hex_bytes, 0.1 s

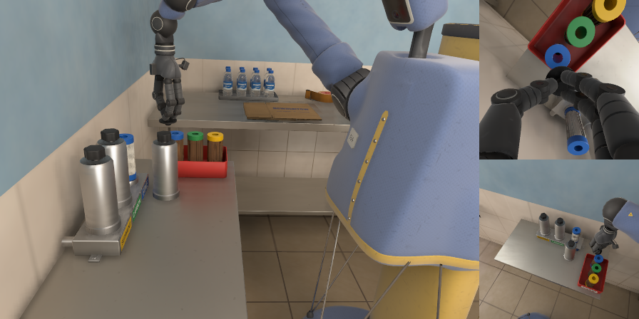R -215 306 1091, 0 100 0, 68 0 -74, 4, tips 0 -14 176, 15 12 178, -15 14 178. Base. Camera 511, 2 39 92, 100 -5 0

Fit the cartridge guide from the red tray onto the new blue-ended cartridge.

6E98547B2800800800FFF800800800800800800800800800800800800
